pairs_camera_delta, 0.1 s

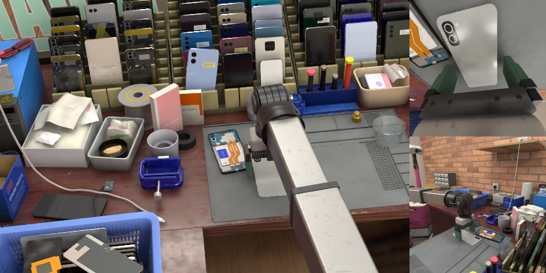R 155 71 1579, 7 80 60, 100 -10 1, 94. Camera 1052, -7 -79 -61

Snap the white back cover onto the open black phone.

position x=+0 y=+8 z=+5
